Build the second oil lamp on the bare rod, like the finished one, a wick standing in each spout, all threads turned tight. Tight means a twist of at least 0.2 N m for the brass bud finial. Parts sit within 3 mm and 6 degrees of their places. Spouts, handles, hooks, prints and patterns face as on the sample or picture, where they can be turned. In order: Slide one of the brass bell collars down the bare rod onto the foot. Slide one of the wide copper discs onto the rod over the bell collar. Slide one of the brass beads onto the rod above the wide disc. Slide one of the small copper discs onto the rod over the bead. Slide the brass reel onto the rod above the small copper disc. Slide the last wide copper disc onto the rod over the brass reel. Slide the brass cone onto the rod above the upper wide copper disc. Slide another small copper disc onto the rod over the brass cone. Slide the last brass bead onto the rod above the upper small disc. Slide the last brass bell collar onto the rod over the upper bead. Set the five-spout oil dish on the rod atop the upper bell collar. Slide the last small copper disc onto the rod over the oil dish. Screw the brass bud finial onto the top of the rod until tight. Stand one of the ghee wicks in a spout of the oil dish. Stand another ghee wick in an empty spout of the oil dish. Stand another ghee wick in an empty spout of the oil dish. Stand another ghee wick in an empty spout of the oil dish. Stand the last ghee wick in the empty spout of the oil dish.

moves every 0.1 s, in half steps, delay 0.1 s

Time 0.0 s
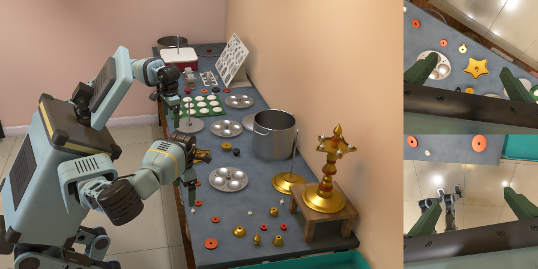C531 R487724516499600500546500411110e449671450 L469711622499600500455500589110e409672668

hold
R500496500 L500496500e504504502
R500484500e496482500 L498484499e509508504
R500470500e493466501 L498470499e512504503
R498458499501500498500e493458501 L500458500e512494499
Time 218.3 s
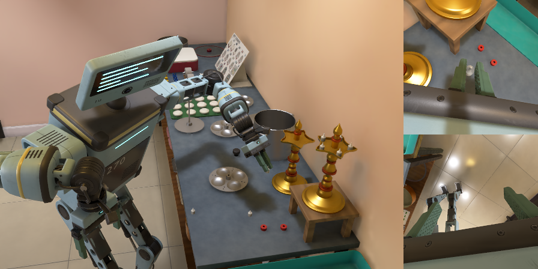C531 R436693436499600500445500416110e359635439 L568731570548570448426501433016e512684671

L486402531
L496404538
L509406543
L517408549
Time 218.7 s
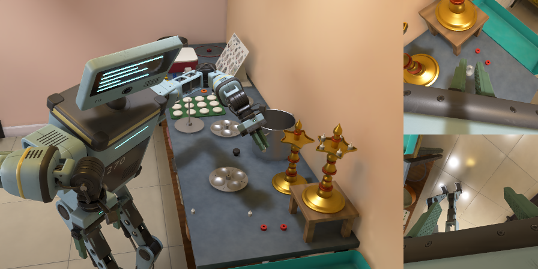C531 R436693436499600500445500416110e359635439 L565712576548570448426501433016e507679675

L525412553
L528416554
L533420558
L543428561499498502500
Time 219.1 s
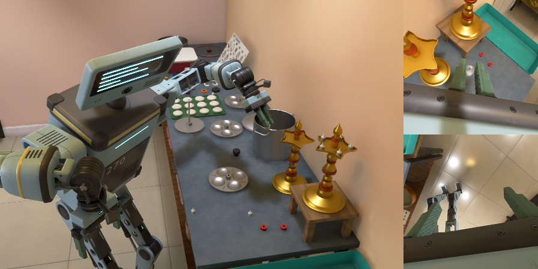C531 R436693436499600500445500416110e359635439 L570692587548570447426501433016e503676678

L557444563
L569470561
L578504556
L583536545
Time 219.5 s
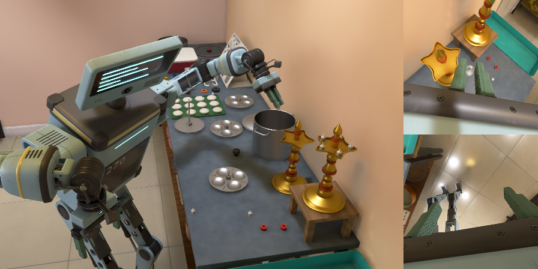C531 R436693436499600500445500416110e359635439 L582680601547571447426499433016e505676676

L580558536
L576568527503500499500
L573572524
L567574521e523508482
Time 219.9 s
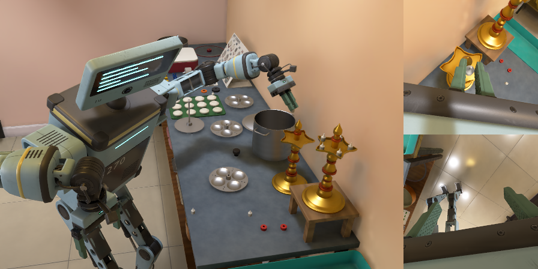C531 R436693436499600500445500416110e359635439 L600691609547571447426500433016e510679673

L552576516501498498500
L532568512
L513560506
L504538502
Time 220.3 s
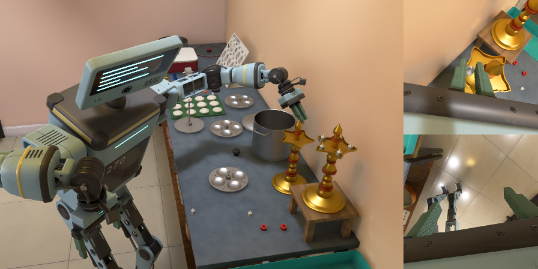C531 R436693436499600500445500416110e359635439 L611709613547571448426500433016e514681669

L500518500
hold
hold
L500514500
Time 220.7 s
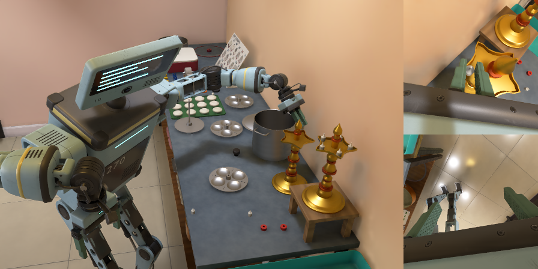C531 R436693436499600500445500416110e359635439 L612712613548571448426500433016e514682669

L503526499
L503526499
L501520498
L500518500
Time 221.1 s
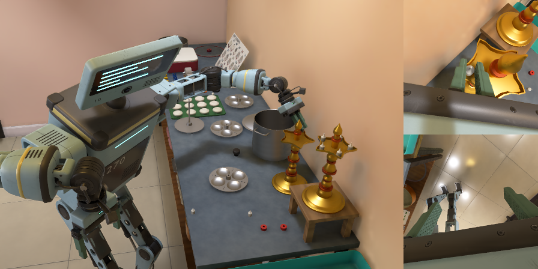C531 R436693436499600500445500416110e359635439 L612716613548571448426500433016e514682669

L500516500
hold
L500504500500500500511
hold
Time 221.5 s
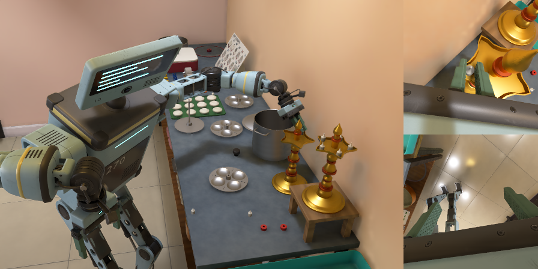C531 R436693436499600500445500416110e359634439 L612719613548570448426500433017e514683669

hold
hold
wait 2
L502476501
L502450501500502500507
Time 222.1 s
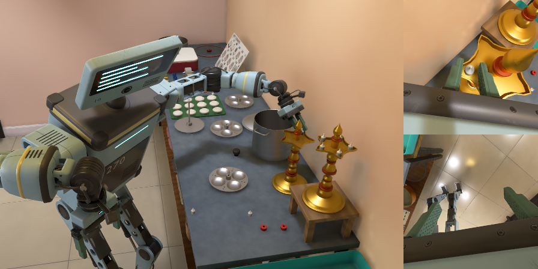C531 R436693436499600500445500416110e359635439 L612719613548570448426500433027e514683669

L507422499504506502500
L513406495510510502500
L517400492514514504500
L514404493515518505500
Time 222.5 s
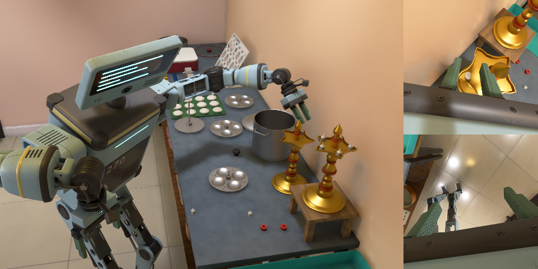C531 R436693436499600500445500416110e359634439 L614701613544573448422503437034e520680662

L492418483518522504500e535464450
L463442470520524504500
L434480462520524504500
L416514454520524504500
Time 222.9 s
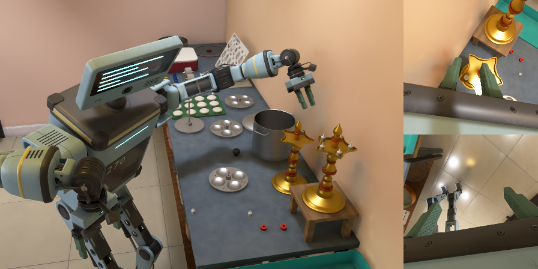C531 R436693436499600500445500416110e359635440 L610685608533581452413508452034e525675656

L408536455518522504500
L408544455514518504500
L409550458511516505500
L409552458511516505500
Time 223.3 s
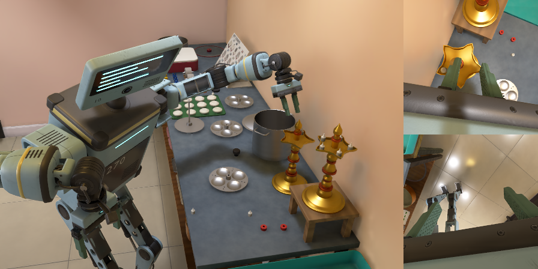C531 R436693436499600500445500416110e359635439 L590693598525588459406511467034e519678663

L410550456511516505500
L409550458514518504500
L409550458514518504500
L411550458513516506500
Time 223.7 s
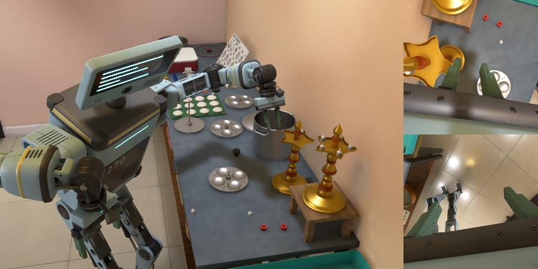C531 R436693436499600500445500416110e359635439 L570704589518592466403512480034e517679667

L411550458513516506500
L411548458512516503500
L411548458512516503500
L413550459513516506500e519504482
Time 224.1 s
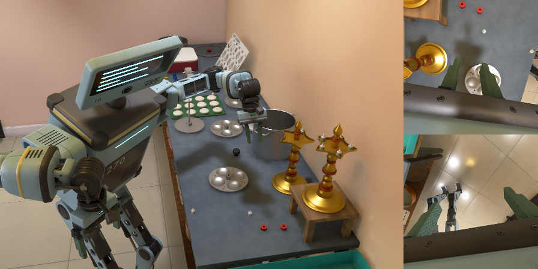C531 R436693436499600500445500416110e359635439 L550715580513595473401511493034e518681665

L416554463513516506500
L418558463512516503500
L419564466512516503500
L422568468512514503500
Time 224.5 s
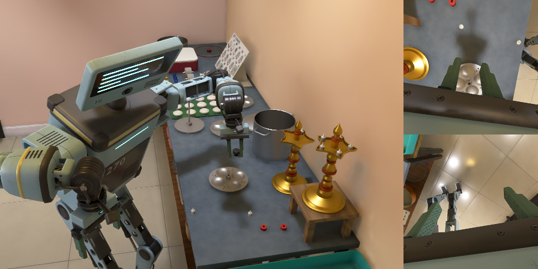C531 R436693436499600500445500416110e359635440 L532727572507598481401509506034e524684657

L427572472510512502500
L428576475510512502500
L432580476509512504500
L436582481509512504500
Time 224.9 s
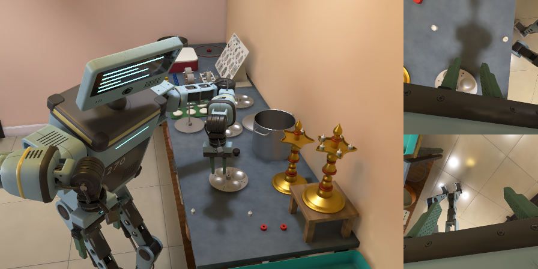C531 R436693436499600500445500416110e359635439 L517741567505599488401506515034e529690649

L440584482510512502500
L440586482508512501500
L442586483508512501500
L446580485508510501500e498550446
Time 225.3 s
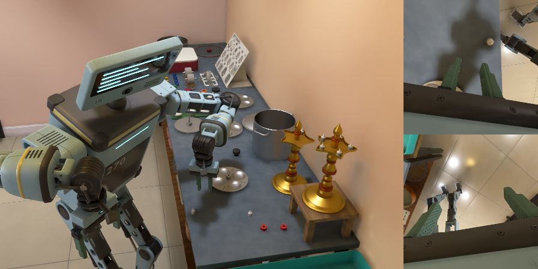C531 R436693436499600500445500416110e359635440 L504760562502600495403503524034e532702636

L459562488506508501500e496536459
L473542492
L484522497502502501500
hold
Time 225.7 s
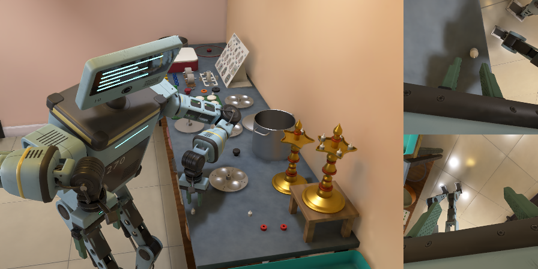C531 R436693436499600500445500416110e359635439 L494774560501600500405501530034e531711627

hold
hold
L499510493499500502500
L499522488
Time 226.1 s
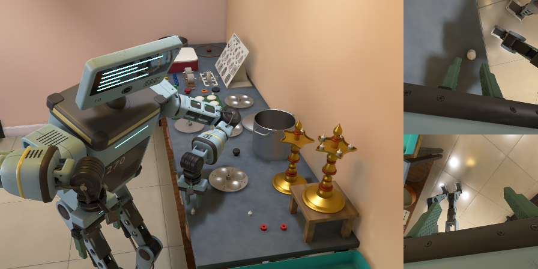C531 R436693436499600500445500416110e359635439 L494775559501600500405501531034e531712626

L498526490
L499524497
L500520500
L500516500
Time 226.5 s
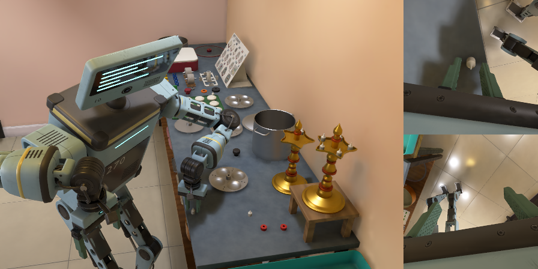C531 R436693436499600500445500416110e359635439 L493780558500600500405500530034e530715625

hold
L500502500
L500500500500500500497
hold
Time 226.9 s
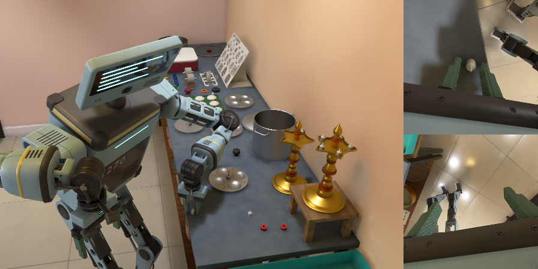C531 R436693436499600500445500416110e359635439 L493782558500600500405500531031e529716625

L500500500500500500497
hold
L500500500500500500497
hold
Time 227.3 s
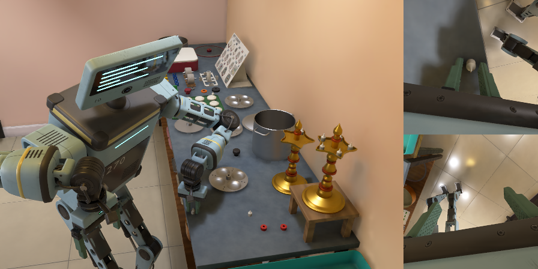C531 R436693436499600500445500416110e359635439 L493782558500600500405500531025e529716625

L500500500500500500497
hold
L500500500500500500497
hold
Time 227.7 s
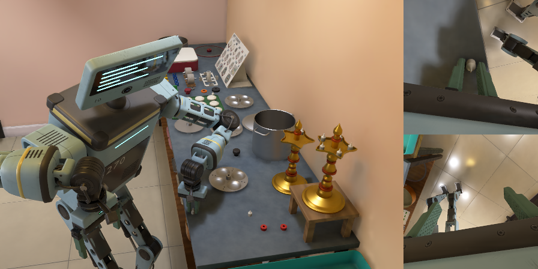C531 R436693436499600500445500416110e359635439 L493782558500600500405500531019e529716625

L500500500500500500497
hold
L500500500500500500497
hold
L500496500
L500476500500500500496
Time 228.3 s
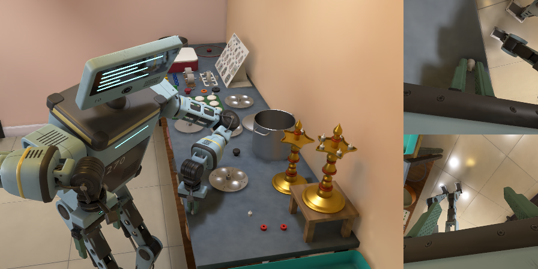C531 R436693436499600500445500416110e359635439 L493782558500600500405500531016e529716625

L503452497500500500509
L518432488
L537422477
L555422465e523450484
